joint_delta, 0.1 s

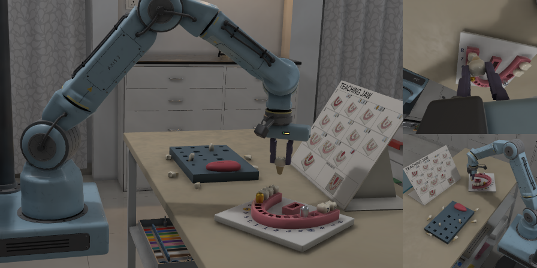R joints 21 33 13 93 -26 64 -79, 584 -113 124, 0 1 -100, 83 -56 0, 26. Torso joints 523. Base. Camera 41 -1372 494, 26 94 -23, 96 -26 3

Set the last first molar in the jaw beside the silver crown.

R524523462451515525553496 B500500500
